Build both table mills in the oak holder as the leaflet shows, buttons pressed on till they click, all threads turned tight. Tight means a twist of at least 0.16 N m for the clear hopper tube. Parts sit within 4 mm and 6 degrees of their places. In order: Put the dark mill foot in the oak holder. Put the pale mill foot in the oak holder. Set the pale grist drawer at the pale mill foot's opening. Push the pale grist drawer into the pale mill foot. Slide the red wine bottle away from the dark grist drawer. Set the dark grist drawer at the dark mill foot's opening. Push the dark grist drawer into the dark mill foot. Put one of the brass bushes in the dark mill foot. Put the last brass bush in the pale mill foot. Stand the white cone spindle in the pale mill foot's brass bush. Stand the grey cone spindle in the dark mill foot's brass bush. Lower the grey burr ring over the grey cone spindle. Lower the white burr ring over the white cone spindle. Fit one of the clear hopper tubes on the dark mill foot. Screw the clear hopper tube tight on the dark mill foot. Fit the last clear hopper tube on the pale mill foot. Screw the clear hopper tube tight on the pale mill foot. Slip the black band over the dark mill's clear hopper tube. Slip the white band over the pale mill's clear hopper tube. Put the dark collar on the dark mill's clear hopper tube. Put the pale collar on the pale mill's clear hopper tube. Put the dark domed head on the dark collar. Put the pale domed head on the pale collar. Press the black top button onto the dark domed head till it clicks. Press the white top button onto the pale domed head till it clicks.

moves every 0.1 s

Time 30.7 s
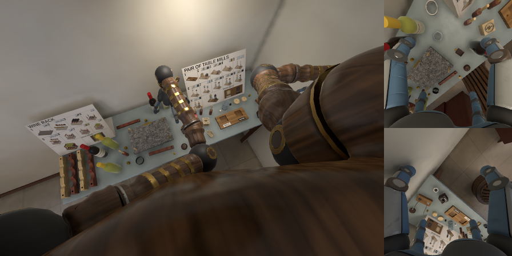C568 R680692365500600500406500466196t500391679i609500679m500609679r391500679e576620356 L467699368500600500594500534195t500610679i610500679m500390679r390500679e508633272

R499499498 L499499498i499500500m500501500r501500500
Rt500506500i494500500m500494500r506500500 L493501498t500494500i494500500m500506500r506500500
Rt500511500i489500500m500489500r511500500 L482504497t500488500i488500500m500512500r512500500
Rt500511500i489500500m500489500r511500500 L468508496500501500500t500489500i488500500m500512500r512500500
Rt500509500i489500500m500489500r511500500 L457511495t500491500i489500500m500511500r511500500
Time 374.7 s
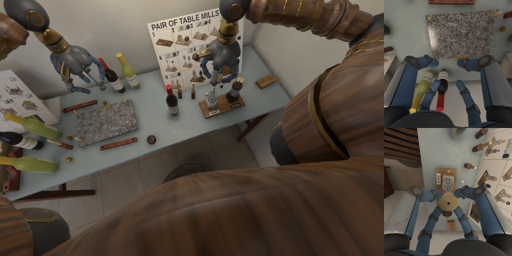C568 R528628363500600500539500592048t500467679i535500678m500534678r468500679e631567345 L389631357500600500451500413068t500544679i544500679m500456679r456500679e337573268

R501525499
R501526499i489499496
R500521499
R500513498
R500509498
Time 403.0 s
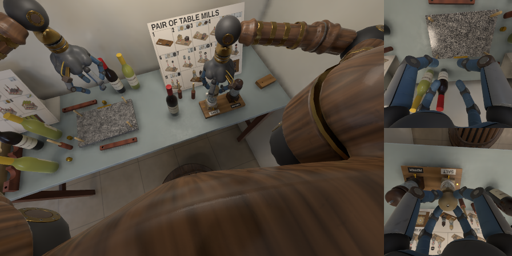C568 R528647363500600500408500538043t500469679i531500679m500531679r469500678e631576344 L388630357500600500451500413068t500544679i544500679m500456679r456500679e336573267

R500508499
hold
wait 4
R500500498
hold
hold
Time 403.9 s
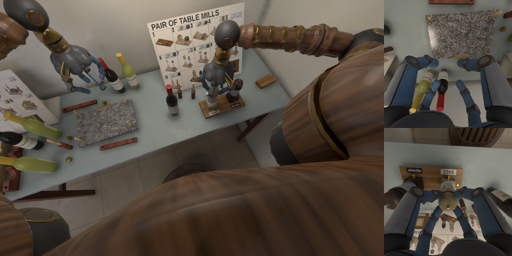C568 R528649363500600500408500538044t500468679i532500679m500531679r468500678e631577343 L388630357500600500451500413068t500544679i544500679m500456679r456500679e336573268

Rt500506497i491500496m501490496r508500496
R500501499t500502499i497500499m500497499r503500499
Rt500499500i501500500m500501500r499500500
R500499499t500499500i501500500r499500500
R500495499t500498500i502500500m500502500r498500500
R500490499t500498500i502500500m500502500r498500500
R500483499t500494500i506500500m500507500r494500500e497488504
R500479499t500493500i507500500m500508499r493500500e498485504
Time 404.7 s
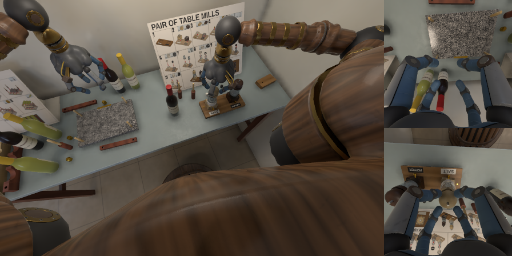C568 R528646363500600500408500538049t500465679i534500679m500534680r466500678e631574344 L388630357500600500451500413068t500544679i544500679m500456679r456500679e336573267

R500480498t500495500
R501484499m500503500
R501491499
R500497499
hold
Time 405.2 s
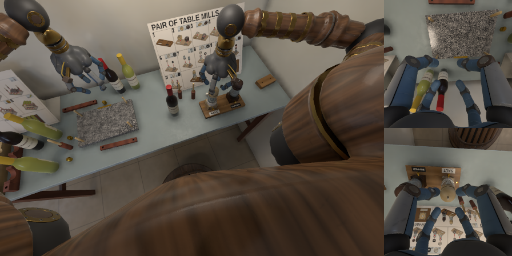C568 R528639363500600500408500538062t500459679i541500679m500541679r459500678e631571344 L388631357500600500451500413068t500544679i544500679m500456679r456500679e336573267

hold
R501499505500504500500t500503500i497500500m500496500r502500501
R502499513500508500500t500509500i491500500m500491500r507500501
R504502528500511500500t500513500i487500500m500487500r512500500
R506506541500513500500t500513500i487500500m500487500r513500500
